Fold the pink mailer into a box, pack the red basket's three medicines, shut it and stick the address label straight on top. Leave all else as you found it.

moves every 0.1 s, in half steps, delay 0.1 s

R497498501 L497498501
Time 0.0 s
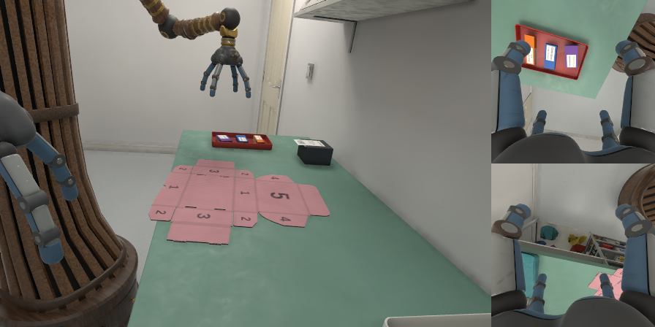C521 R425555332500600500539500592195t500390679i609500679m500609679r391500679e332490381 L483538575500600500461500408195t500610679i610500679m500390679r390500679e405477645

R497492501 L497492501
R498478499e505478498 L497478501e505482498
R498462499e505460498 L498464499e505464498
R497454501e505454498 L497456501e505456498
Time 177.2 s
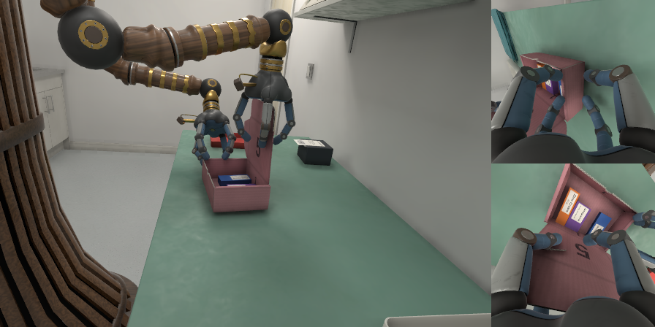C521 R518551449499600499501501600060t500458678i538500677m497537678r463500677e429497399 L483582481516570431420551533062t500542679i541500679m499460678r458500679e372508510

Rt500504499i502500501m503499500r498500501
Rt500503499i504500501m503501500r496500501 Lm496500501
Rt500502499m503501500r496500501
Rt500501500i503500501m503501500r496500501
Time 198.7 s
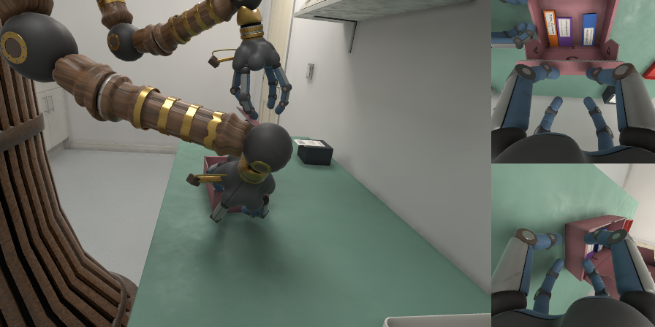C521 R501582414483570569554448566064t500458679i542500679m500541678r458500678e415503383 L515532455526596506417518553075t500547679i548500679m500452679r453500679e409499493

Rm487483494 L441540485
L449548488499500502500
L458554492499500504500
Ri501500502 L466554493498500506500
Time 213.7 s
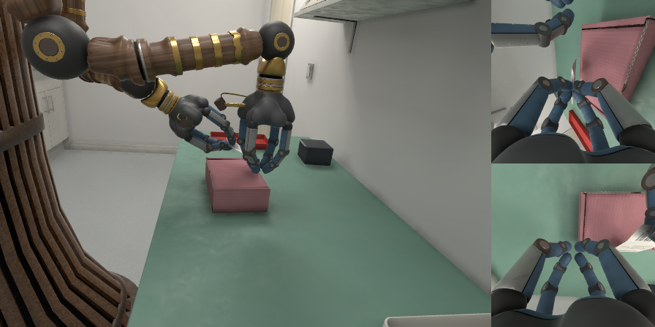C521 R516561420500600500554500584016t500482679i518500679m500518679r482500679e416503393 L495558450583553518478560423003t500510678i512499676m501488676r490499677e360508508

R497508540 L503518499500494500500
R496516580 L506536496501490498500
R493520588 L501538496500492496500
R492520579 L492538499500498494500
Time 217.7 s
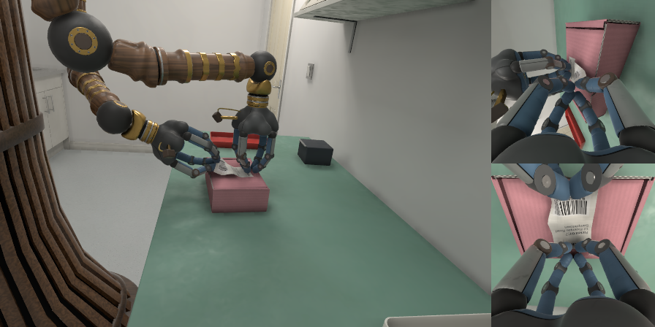C521 R512575454500600500554500584014t500483679i518501679m498517679r483501679e422500402 L485571447588541524491565424009t500519676i510502672m499491672r483496675e362508507

Ri502500501m500507503r492501503 L482498497t500499500i504498503m501496503r499504501
Rr492501503 L494498500t500506503i513498505m501487506r492501504
Ri500499500m501508503 Lm501488505r491500505
Ri500499501m501508504r492500504 Li509500503r492500504
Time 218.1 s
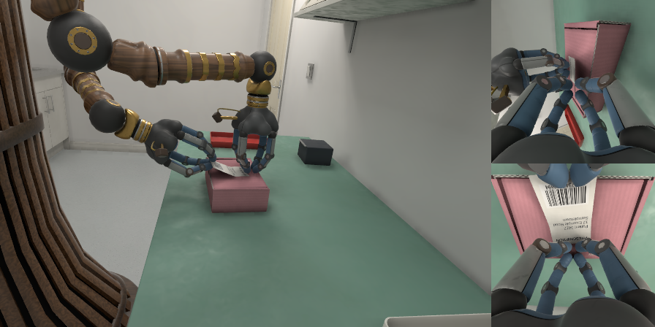C521 R512576454500600500554500584015t500483678i519501679m498517678r483501678e422500402 L482570447588541524490565424013t500519676i515500676m500486675r481500676e360508508

L499498502t500502501r493499503
Rt500497502m502508504 L489486517498500506500r494499503
Ri500498501 L477470536496500516500r494498502e455496532
R493500497r491500504 L472464554495500517500r495497502
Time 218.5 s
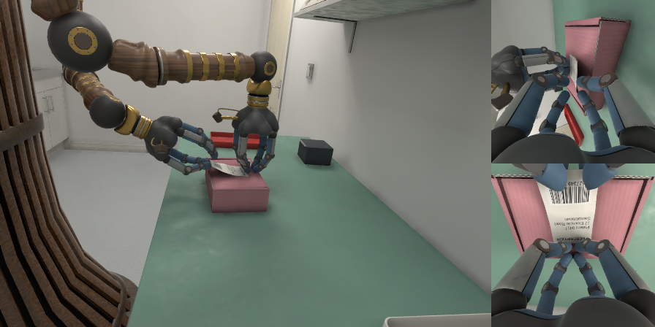C521 R513576454500600501554499584015t500482679i518501679m498517678r483501678e422500402 L480568449586545523488563424026t500522678i523500678m500477679r475502680e358508509

R489484496m503508504 L477466564497500514500r497497501
R470482490t500500499i500500499r493499503 L480470576497498512500t500502501
R447492487t500502499m501497499r503499499 L478472582497498512500r498497501
R451510489m499494497r506499497 L476474587497500512500
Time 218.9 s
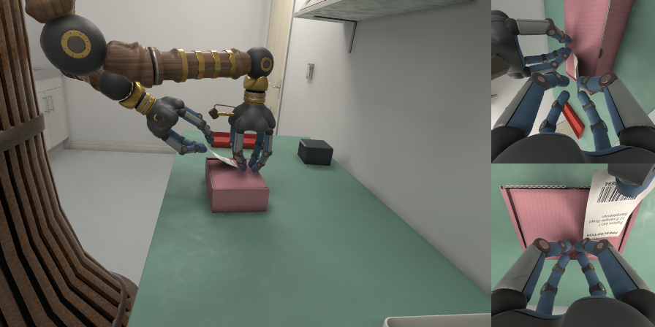C521 R508573453500600500554500584025t500481680i518499679m501525682r475501682e419501401 L476562464580556522480559422026t500523678i524500678m500477679r474501680e344506517

R474522494m499494497r507499497 L475476596498500510500
R493522497m499496498 L477482601498498510500t500502501r499497500e447478535
R498514499 L481486598498498510500t500500501r501499499e456478536
R496506499 L488492564t500499500
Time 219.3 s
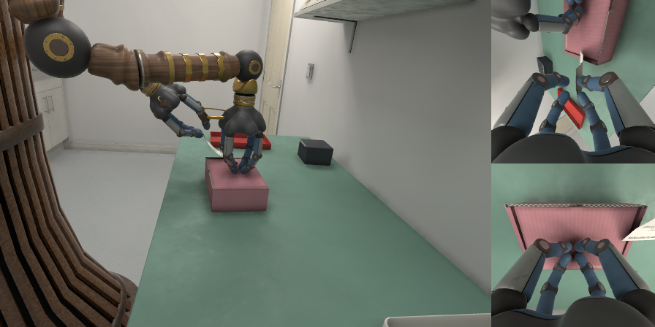C521 R504576452501600500554499584016t500482679i518500679m501518679r482499679e413503400 L470557486575563520475555420028t500524679i524500678m500477679r473498680e330501524

R492494499r501501500 L495498524r502501499
R479486494m499500500
R461482489 L498498495500500500500r502502499
R455492489
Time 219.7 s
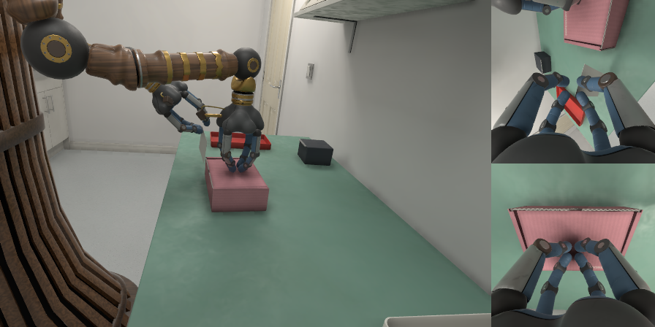C521 R501574452500600500554500584016t500482679i518500679m500518679r482500679e411504399 L469557492574564520474554420027t500523679i524500678m500477679r475498679e326499527

R462506492 L496498499
R478520496 Lr501501500
R492526499 Lr501501500
R498518499
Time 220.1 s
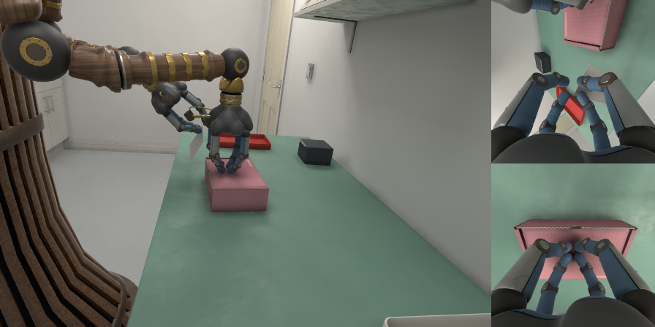C521 R494576450500600500554500584015t500482679i518500679m500517678r483500678e404505398 L469556491574564520474554420027t500523679i524500678m500477679r476500679e326499527

Rr499501501 Lr501500500
R496494499
R494470498r498501501
R497452492500500500500r499500500
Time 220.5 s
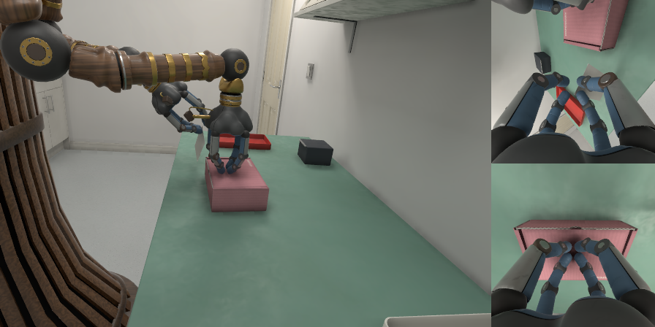C521 R494575450500600500554500584016t500482679i518500679m500517679r482500679e404505398 L469557491574564520474554420027t500523679i524500678m500477679r477500679e326499527

R493448484
R491454464
R489458442
R486464421 Lr499500500
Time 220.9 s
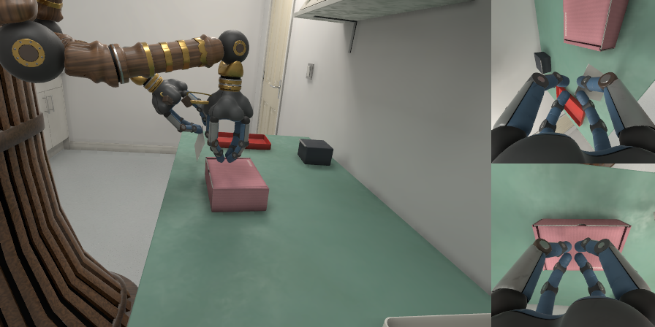C521 R493564444500600500554500584016t500482679i518500679m500518679r482500679e402506396 L469556492574564520474554420027t500523679i524500678m500477679r477500679e326499527

R486468406
R486474395
R486480393
R486484395
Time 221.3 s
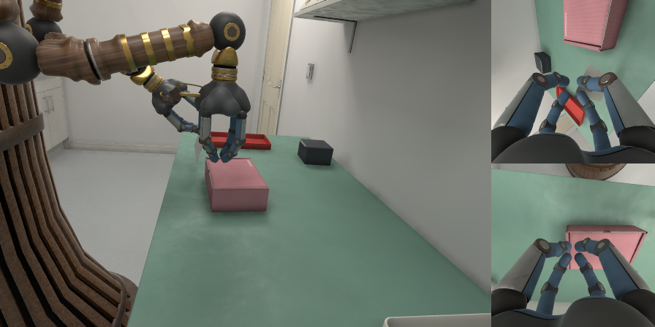C521 R490558423500600501554499584016t500482679i518500679m500518679r482500679e393507393 L469556491574564520474554420027t500523679i524500678m500477679r476500679e326499527

R485488397 Lr500499500
R489492431
R493498474
hold
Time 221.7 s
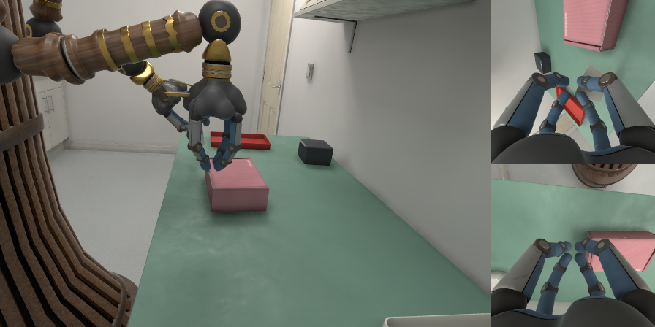C521 R488555405500600501554499584016t500482679i518500679m500518679r482500679e387508391 L469556491574564520474554420027t500523679i524500678m500477679r476500679e326499527

hold
hold
hold
Lr500501500
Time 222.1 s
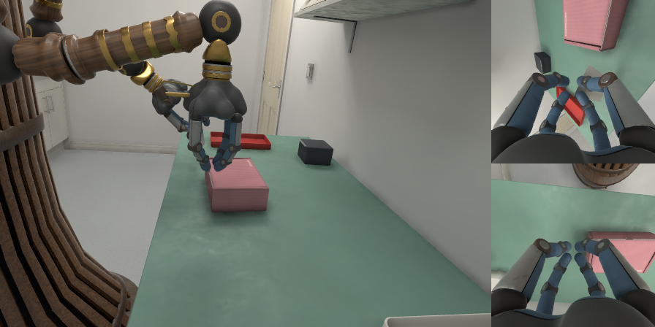C521 R488556405500600500554500584016t500482679i518500679m500518679r482500679e387508391 L469557491574564520474554420027t500523679i524500678m500477679r476499679e326499527

R498498499
R500498483 L497490501
R501498460 L497478503
R502500447 L497472503
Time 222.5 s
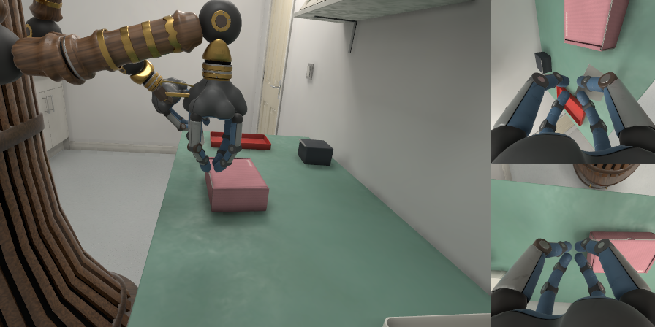C521 R488555403500600500554500584016t500482679i518500679m500518679r482500679e387508391 L469555492574564520474554420027t500523679i524500678m500477679r476500679e326499527

R502500447 L497468501
R502498447 L499462497
R501498449 L502456494500502500500
R499500465 L506452491500504500500
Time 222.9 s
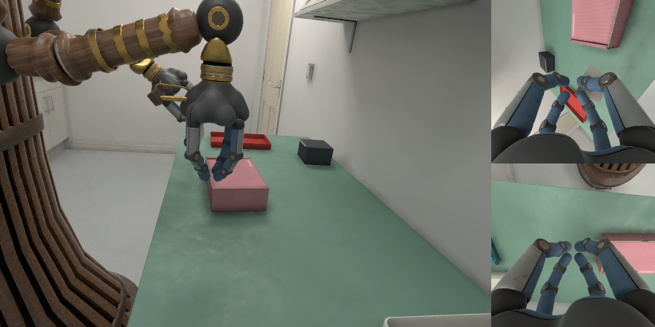C521 R489555390500600500554500584016t500482679i518500679m500518679r482500679e387508390 L469547491574564519474554420027t500523679i524500678m500477679r476500679e325498528

L509452488500506500500
L512462485500508500500r500499500
L514478482501510498500e519508506
L520490476501512498500e525510503
